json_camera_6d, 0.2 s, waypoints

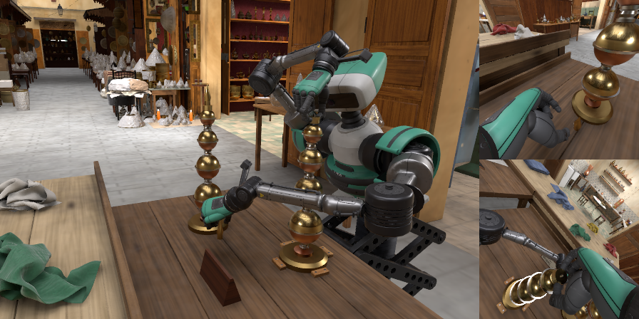R 191 -95 939, 0 96 29, -70 21 -68, 13, tips 17 27 106, 17 66 107, 6 45 62, -10 43 56, -22 42 51. L -67 184 1089, 4 63 78, 100 4 -9, 21, tips 15 -21 125, 15 -72 125, 6 -43 74, -10 -40 66, -21 -39 60. Base. Camera 578, 2 -96 -29
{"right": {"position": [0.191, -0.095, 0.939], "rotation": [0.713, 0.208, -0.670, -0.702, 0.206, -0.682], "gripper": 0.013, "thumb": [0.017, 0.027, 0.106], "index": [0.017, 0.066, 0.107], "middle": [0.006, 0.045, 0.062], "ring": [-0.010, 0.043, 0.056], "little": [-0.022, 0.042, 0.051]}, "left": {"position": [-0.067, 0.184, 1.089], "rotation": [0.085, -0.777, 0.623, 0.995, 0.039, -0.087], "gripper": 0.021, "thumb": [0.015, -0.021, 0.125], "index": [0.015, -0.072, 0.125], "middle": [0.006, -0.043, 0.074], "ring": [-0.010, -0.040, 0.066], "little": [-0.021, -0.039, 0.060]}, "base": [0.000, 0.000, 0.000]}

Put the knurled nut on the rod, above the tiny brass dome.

{"right": {"position": [0.192, -0.094, 0.940], "rotation": [0.361, 0.275, -0.891, -0.932, 0.095, -0.348], "gripper": 0.000, "thumb": [0.017, 0.032, 0.104], "index": [0.018, 0.059, 0.105], "middle": [0.006, 0.045, 0.062], "ring": [-0.010, 0.043, 0.056], "little": [-0.021, 0.041, 0.051]}, "left": {"position": [-0.067, 0.184, 1.089], "rotation": [0.085, -0.777, 0.624, 0.995, 0.040, -0.086], "gripper": 0.021, "thumb": [0.015, -0.021, 0.125], "index": [0.015, -0.071, 0.125], "middle": [0.006, -0.043, 0.074], "ring": [-0.010, -0.040, 0.066], "little": [-0.021, -0.039, 0.060]}, "base": [0.000, 0.000, 0.000]}
